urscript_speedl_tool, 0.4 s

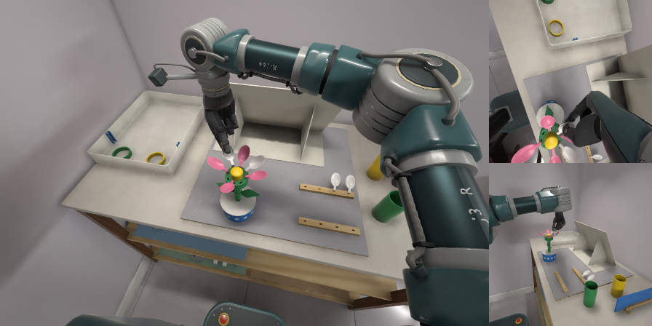R -47 358 337, 32 72 -61, -26 69 68, 0, tips 15 37 124, 17 52 126, 6 45 63, -10 43 56, -22 42 50. Base. Camera 579, 0 78 63, 100 0 0

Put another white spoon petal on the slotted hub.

speedl(in_tool([0.002, 0.015, 0.009, 0.07, -0.01, 0.03]), a=5)
rq_move(255)
set_thumb([0.000, 0.000, 0.000])
set_index([0.000, 0.000, 0.000])
set_middle([0.000, 0.000, 0.000])
set_ring([0.000, 0.000, 0.000])
set_little([0.000, 0.000, 0.000])
set_base([0.000, 0.000, 0.000])
